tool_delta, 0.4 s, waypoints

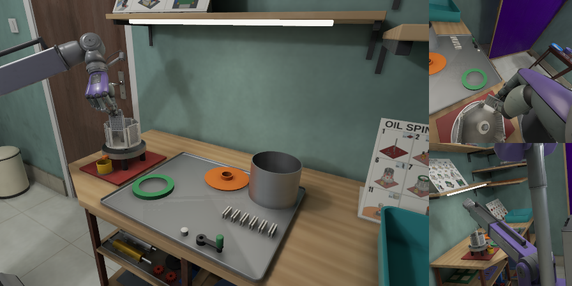R -333 256 845, 26 95 17, 6 16 -99, 0, tips 14 38 122, 21 52 120, 4 53 120, -9 31 78, -18 32 70. Base. Camera 484, 1 39 92, 100 -3 0

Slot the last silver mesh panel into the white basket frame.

R486507539499501504500t501509497i499495498m500498499r500500500l500500500 B500500500
